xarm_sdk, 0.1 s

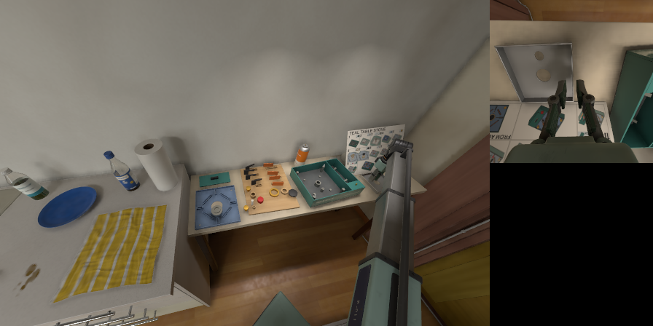R 978 181 66, 0 0 -100, -88 48 0, 18. Base. Camera 10 230 789, 48 53 -70, 74 -67 0
arm.set_servo_cartesian([977.9, 180.9, 66.3, -179.9, -0.2, -118.4])
arm.set_gripper_position(157)
base.move(0.0, 0.0, 0.0)

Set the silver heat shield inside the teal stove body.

arm.set_servo_cartesian([976.2, 182.7, 66.3, -180.1, -0.2, -118.4])
arm.set_gripper_position(162)
base.move(-0.2, 0.1, 0.0)
